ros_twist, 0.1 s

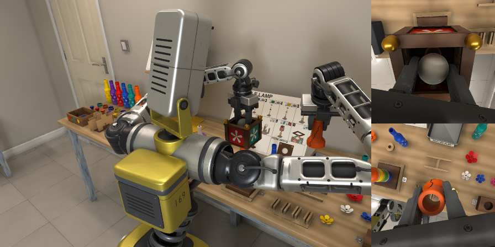R 366 -321 344, 40 12 -91, 28 -96 0, 30. L 387 -64 296, 0 -1 -100, -41 -91 1, 43. Base. Camera -498 -443 770, 73 53 -43, 55 -83 -10

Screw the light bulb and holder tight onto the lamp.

right_twist: {linear: {x: 0.000, y: 0.000, z: 0.000}, angular: {x: 0.00, y: 0.00, z: 0.00}}
right_gripper: {position: 0.024}
left_twist: {linear: {x: -0.002, y: 0.002, z: -0.003}, angular: {x: -0.01, y: 0.00, z: -1.82}}
left_gripper: {position: 0.038}
cmd_vel: {linear: {x: 0.000, y: 0.000}, angular: {z: 0.00}}
